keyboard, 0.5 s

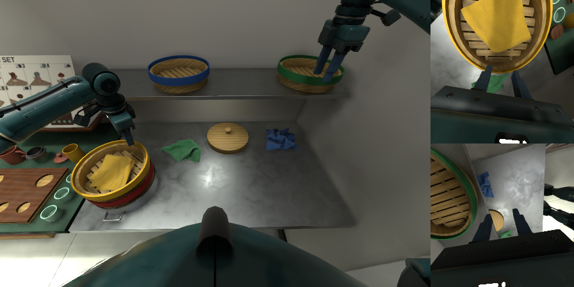R 316 192 473, 1 100 0, 1 0 -100, 45. L -301 373 391, -13 99 7, -67 -14 73, 43. Base. Head 0 46. Camera 612, 0 72 70, 100 0 0

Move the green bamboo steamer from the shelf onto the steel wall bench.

L> d36 f8 w12 k1 e17 j5
